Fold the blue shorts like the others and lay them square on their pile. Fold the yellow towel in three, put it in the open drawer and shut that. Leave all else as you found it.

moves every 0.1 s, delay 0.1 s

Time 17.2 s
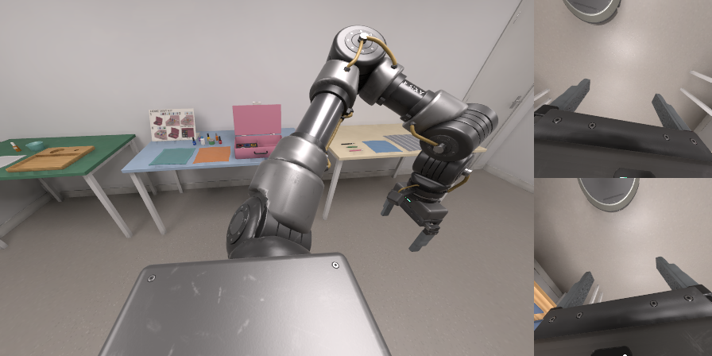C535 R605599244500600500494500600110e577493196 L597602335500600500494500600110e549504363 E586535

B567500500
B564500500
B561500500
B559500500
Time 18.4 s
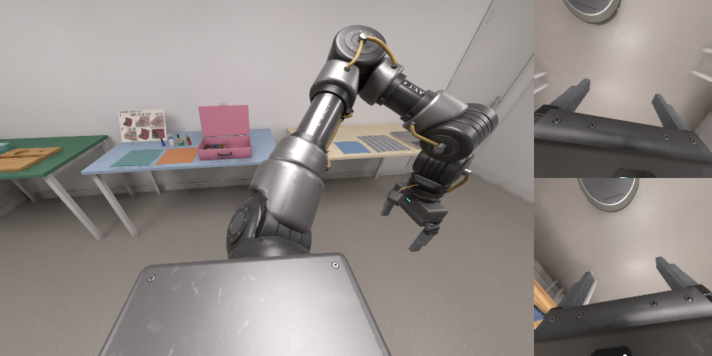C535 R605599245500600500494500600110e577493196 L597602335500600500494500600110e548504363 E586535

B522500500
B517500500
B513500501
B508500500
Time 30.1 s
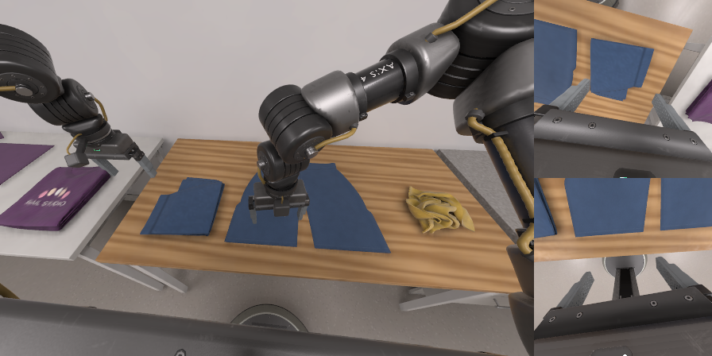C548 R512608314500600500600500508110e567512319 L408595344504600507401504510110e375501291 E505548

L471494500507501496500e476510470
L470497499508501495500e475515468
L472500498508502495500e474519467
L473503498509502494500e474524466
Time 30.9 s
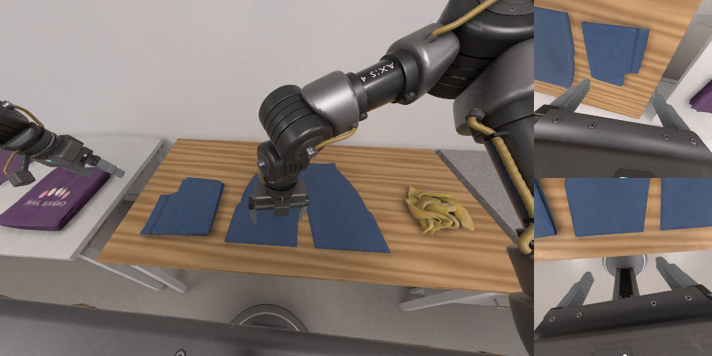C548 R512608314500600500600500508110e567512319 L387595343521594528403516518110e355516267 E505548

L499521506511509492500e482549483
L507523510512511492500e486553490
L516525513512513493500e489555496
L525524517513515493500e494557505
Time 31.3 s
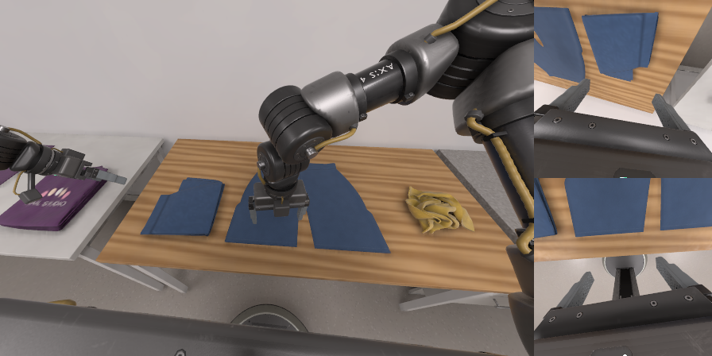C548 R512608314500600500600500508110e567512319 L388604346535586538409523533110e348534260 E505548

L535522522514517494500
L545519527515519495500e503553522
L553517529516520496500e508549529
L563512531517523497500e513544536
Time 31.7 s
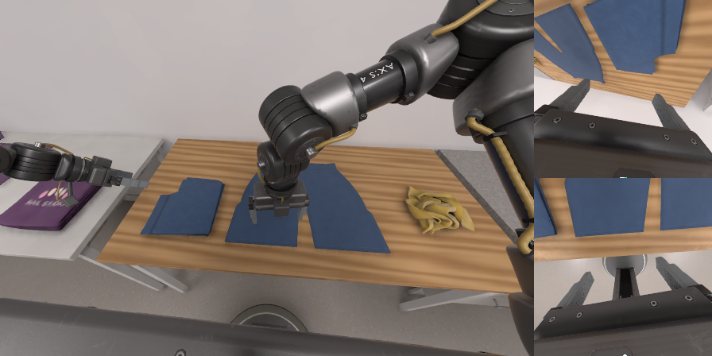C548 R512608314500600500600500508110e567512319 L402612354551575542421522557110e347556264 E505548

L569508529517525499500e518538544
L574505528517526501500e523532549
L576504524518527504500e527524553
L578504520518529507500e531514556
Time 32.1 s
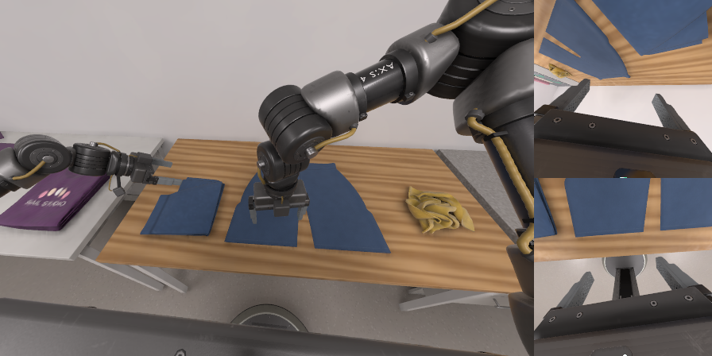C548 R512608314500600500600500508110e567512319 L428616365566565538445506583110e354571280 E505548

L575503515518531509500e534503557
L573503510518532512500e538496557
L568503507519532514500e540488555
L562503504520532516500e541481551
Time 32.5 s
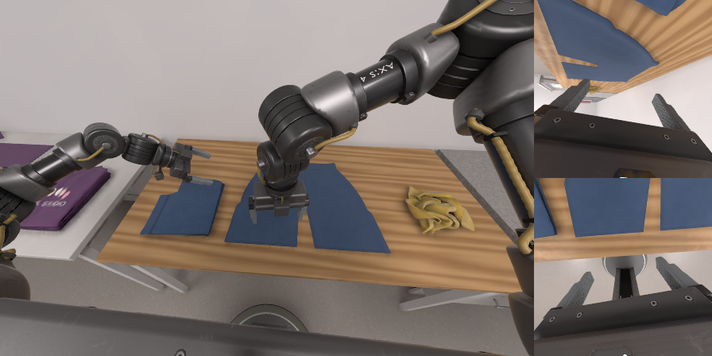C548 R512608314500600500600500508110e567512319 L457617371571566525484479597110e367574302 E505548

L554502503520532517500e542473548
L545501503520531519500e543468543
L536499504520530520500e543461539
L528498506519529521500e543459533
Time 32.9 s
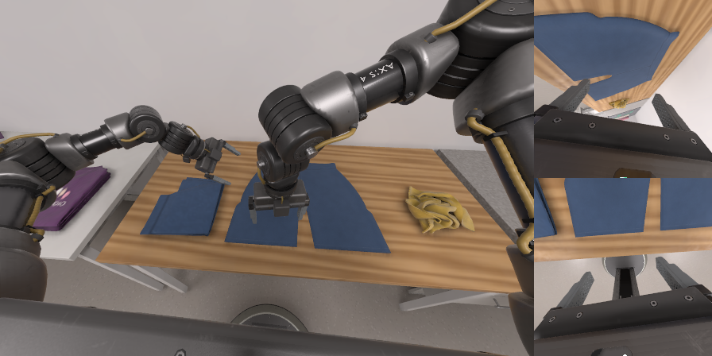C548 R512608314500600500600500508110e567512319 L477618372563576516531457584110e383565320 E505548

L519498507518527522500e541458527
L511497509518525522500e538457520
L503495511517524522500e536456515
L496494514515522522500e535458511
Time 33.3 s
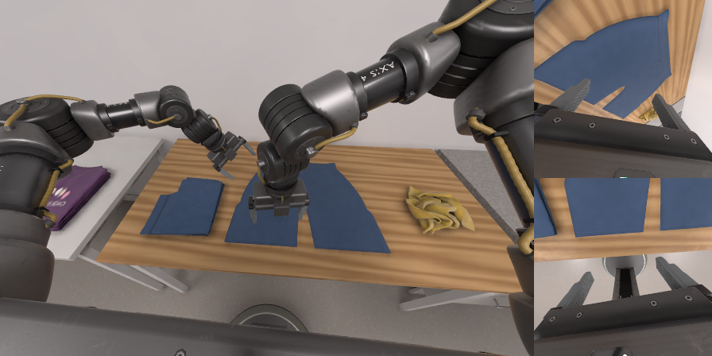C548 R512608314500600500600500508110e567512318 L484617375545588516570454554110e398549331 E505548

L490492516514520522500e532459507
L486492516512517521500e530463504
L484489516511515520500e526466501
L484488515509512518500e524471500
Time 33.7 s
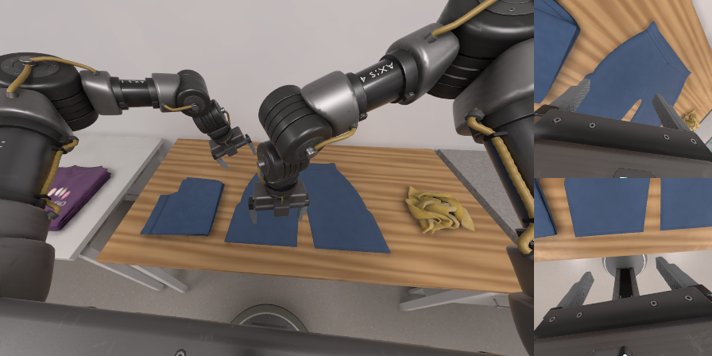C548 R512608314500600500600500508110e567512319 L480614381525594523592470526110e411534334 E505548

L483487514508510516500e520476499
L485488512507508514500e516479498
L487490510505506511500e513482497
L490492508504505509500
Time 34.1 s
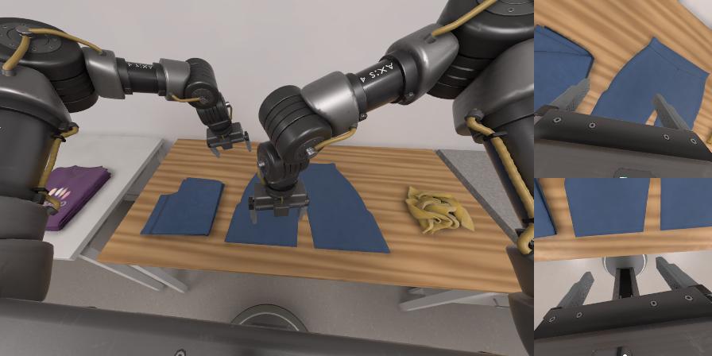C548 R512608314500600500600500508110e567512319 L474610386509595531599487511110e419524334 E505548

L493493506503503506500
L496496503
hold
hold
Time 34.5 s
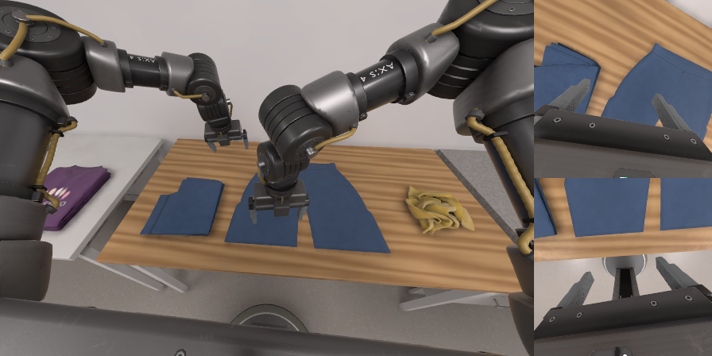C548 R512608314500600500600500508110e567512319 L471608388503594534600494507110e422520333 E505548

hold
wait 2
B500500503
B501500509
B503500518
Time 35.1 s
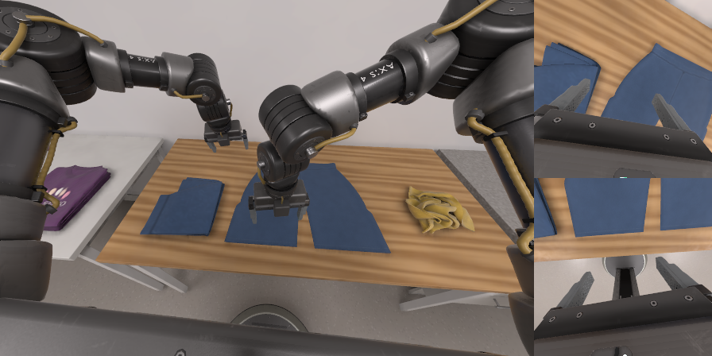C548 R512608314500600500600500508110e567512319 L471608388503594534600494507110e421520333 E505548

B504500527
R498500501 L498500500 B505500535
L498500500 B506500541
B507500548
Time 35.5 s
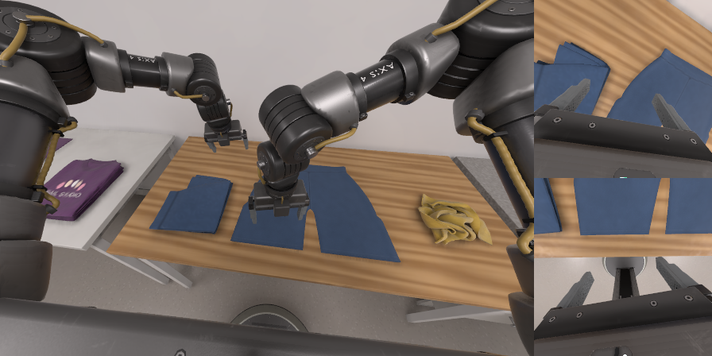C548 R512608314500600500600500508110e567512319 L471608388503594534600494507110e421520333 E505548

L499500500 B508500555
B509501562
R499500500 B510501567
L498500500 B510501570
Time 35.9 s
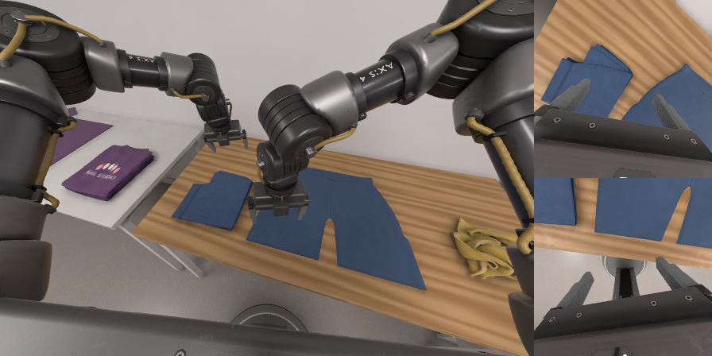C548 R512608314500600500600500508110e567512319 L471608388503594534600494507110e421520333 E505548

B511501575
B512501580
B512501582
B512501585
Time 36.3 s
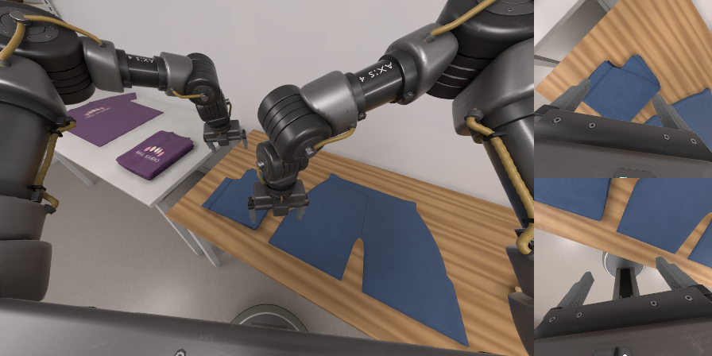C548 R512608314500600500600500508110e567512319 L471608388503594534600494507110e421520333 E505548

L499500500 B512501586
B512501586
B512501585
B512501584
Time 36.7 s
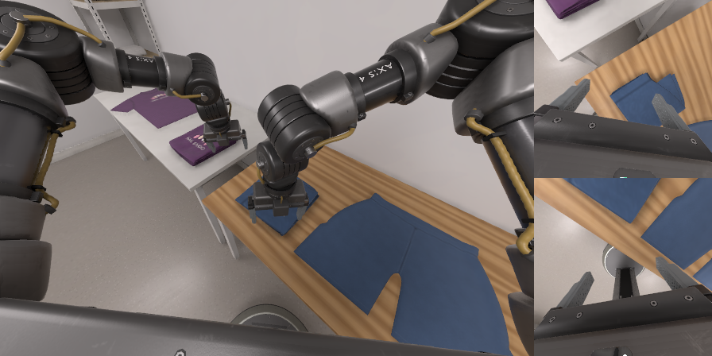C548 R512608314500600500600500508110e567512318 L471608388504594534600494507110e421520332 E505548

B512501582
B512501581
B511501576
B511501571
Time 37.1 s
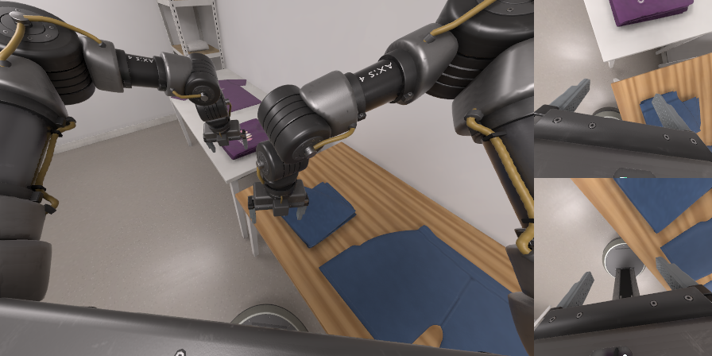C548 R511608314500600500600500508110e567512319 L471608388504594534600494507110e421520333 E505548

B510501567
B509501561
B508501556
L501499499 B507501550
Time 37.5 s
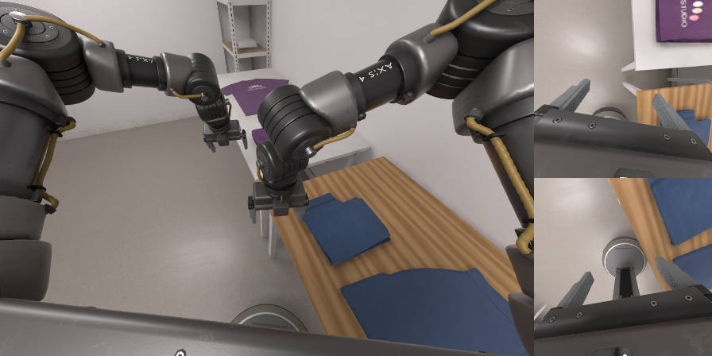C548 R512608314500600500600500508110e567512318 L471608388504594534600494507110e421520332 E505548

B506501542
B505501535
L502500499 B504500527
L502500500 B503500519
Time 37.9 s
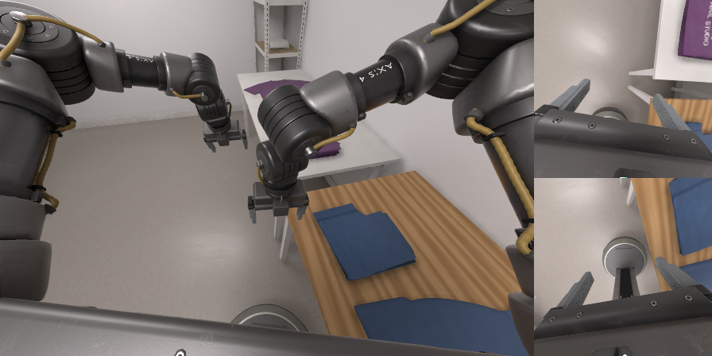C548 R512608314500600500600500508110e567512319 L471608388504594534600494507110e421520333 E505548

R502500499 L502500500 B502500511
L502499500
B500500496
B501500487
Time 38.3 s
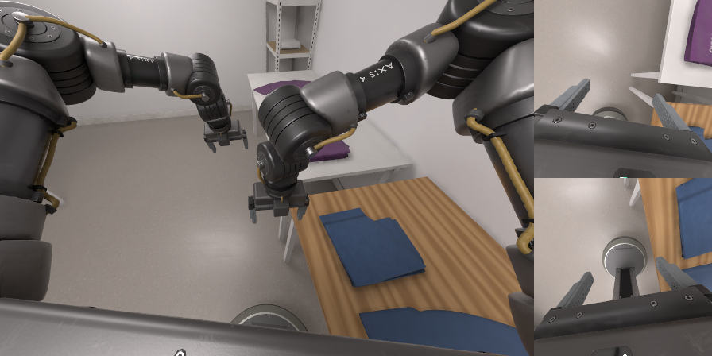C548 R512608314500600500600500508110e567512318 L471608388504594534600494507110e422520333 E505548

B503500478
B504500471
R502500501 L502501501 B504500465
B505500457
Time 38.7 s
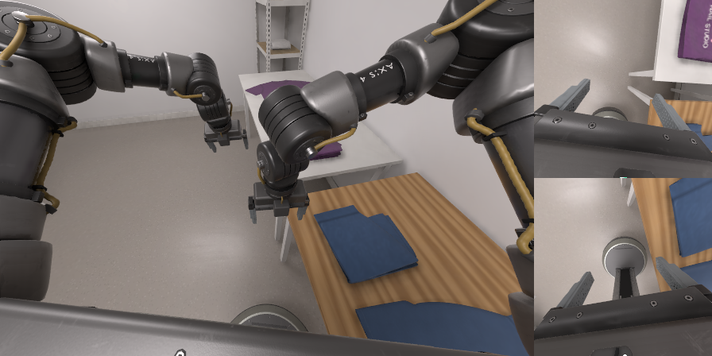C548 R512608314500600500600500508110e567512319 L471607388504594534600494507110e422520333 E505548

L502500500 B507500451
L502499500500501501500 B508500445
B508500440
B509500434
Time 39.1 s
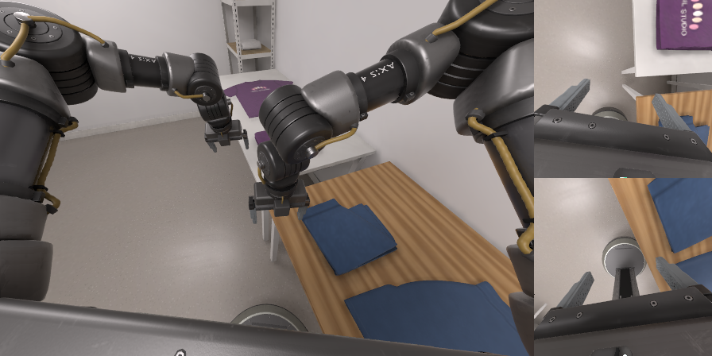C548 R512608314500600500600500508110e568512319 L472608389503594534600494507110e422520333 E505548

R501500500 L501500500500500500500 B509500429
L501499499 B510500424
B510500421
L501499499 B511499417
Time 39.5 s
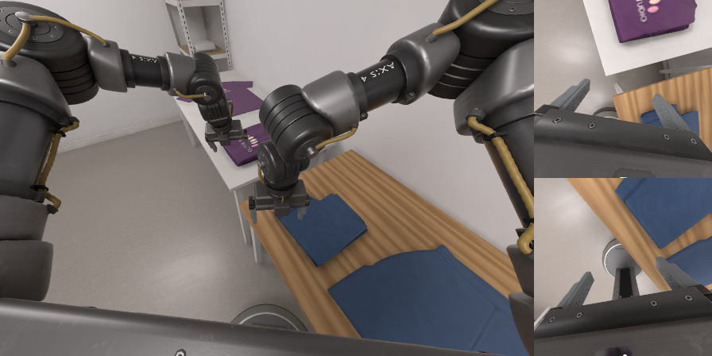C548 R512608314500600500600500508110e568512318 L472608388503594534600494506110e423520333 E505548

R501500500 B511499415
R501500499500501500500 B512499414
B512499412
B512499413
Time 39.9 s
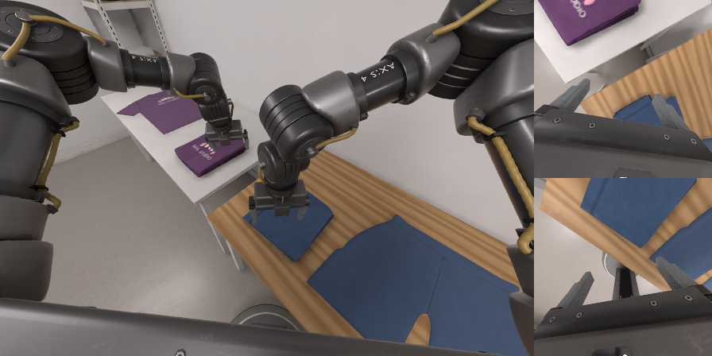C548 R512608314500600500600500507110e568512318 L472608388503594534600494506110e423520333 E505548

B512499412
B512499413
B511499414
B511499418
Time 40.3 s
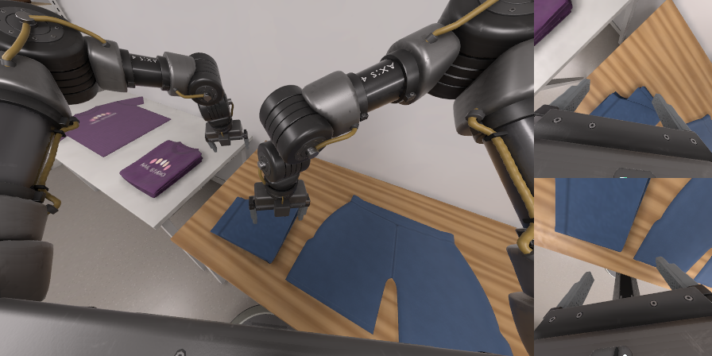C548 R512608314500600500600500507110e568512319 L472608388503594534600494506110e423520333 E505548

B511499421
B510499424
B509500429
B509500434
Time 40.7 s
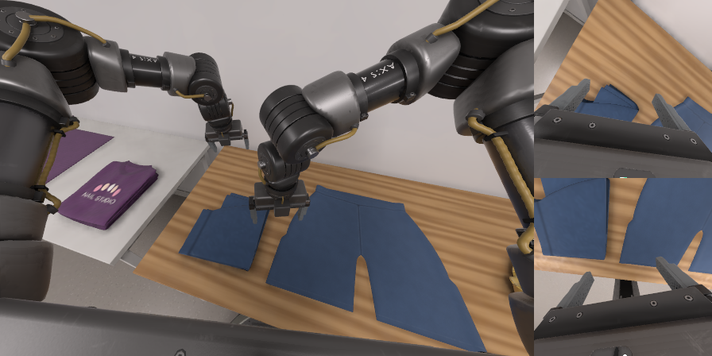C548 R512608314500600500600500507110e567512318 L472608388503594534600494506110e422520333 E505548

B508500440
B508500444
L499500499 B507500451
B506500458
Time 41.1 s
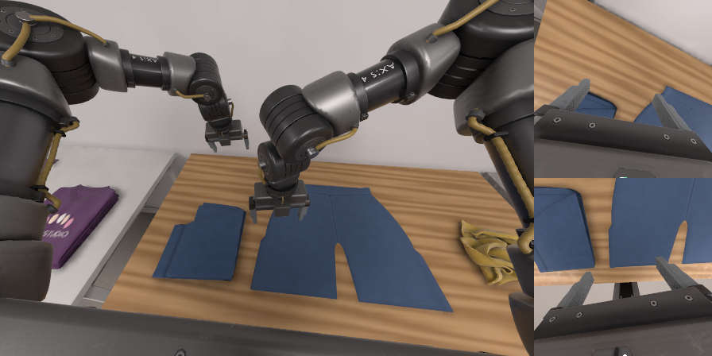C548 R512608314500600500600500507110e567512319 L472608388503594534600494506110e422520333 E505548

R499500500 B504500465
R499499500500499500500 L498499499 B504500473
R499499499 B503500480
B502500488
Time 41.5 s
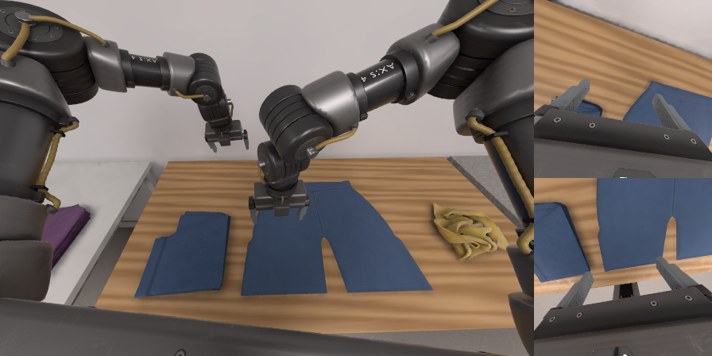C548 R512608314500600500600500507110e567512319 L472608388503594534600494506110e422520333 E505548

R498500500 L499500500
hold
hold
R500500499
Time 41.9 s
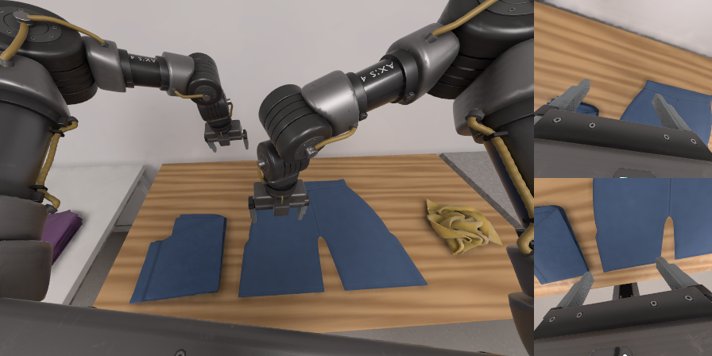C548 R512608314500600500600500508110e567512319 L471608388503594534600494506110e422520333 E505548

L500500500
hold
hold
hold
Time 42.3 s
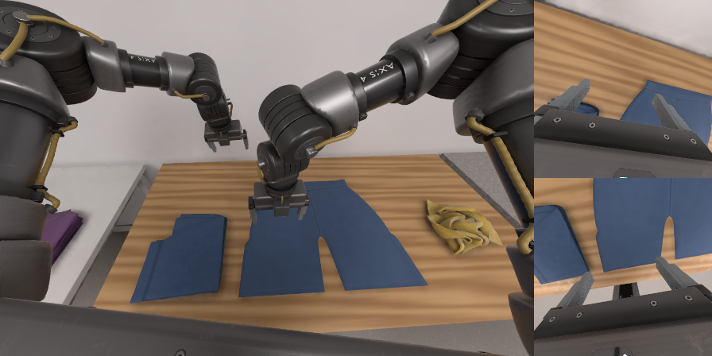C548 R512608314500600500600500508110e567512319 L471608388503594534600494506110e422520333 E505548

hold
R500504500e500505500 L500504500e500505500
R500512500e500512500 L500512500e500512500
R500522500e500521501 L500522500e500521500
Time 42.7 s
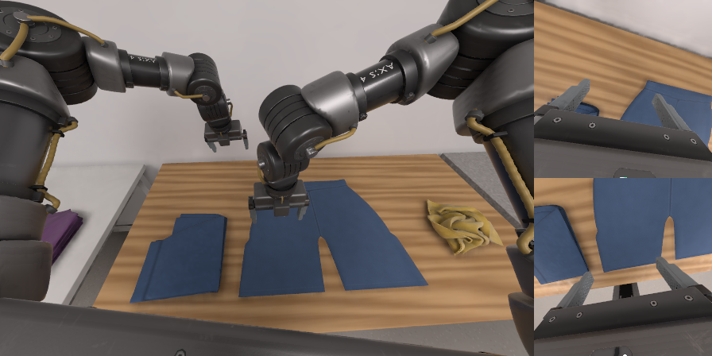C548 R512608314500600500600500508110e567512319 L471608388503594534600494506110e422520333 E505548

R500528500e499526501 L500528500e500526501
R500529500e499528501 L500529500e500527501
R500526500e500526501 L500526500e500526501
R500524500e500524500 L500523500e500524500
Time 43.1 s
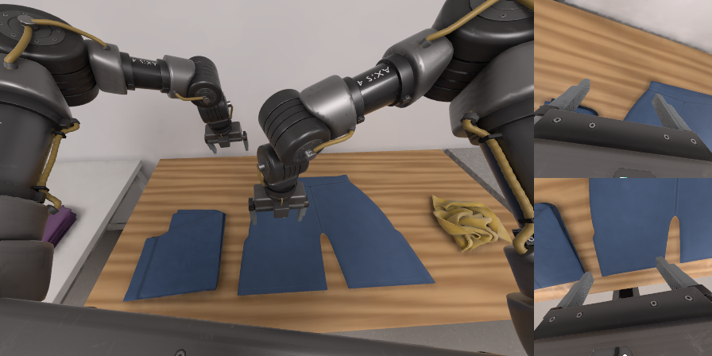C548 R512610314500600500600500508110e567512319 L471609388503594534600494506110e422520333 E505548

R500523500e500523500 L501522499e500523500
R500519500e501520499 L500519499e500520499
R500511500e502513498 L500511500e500514498
hold
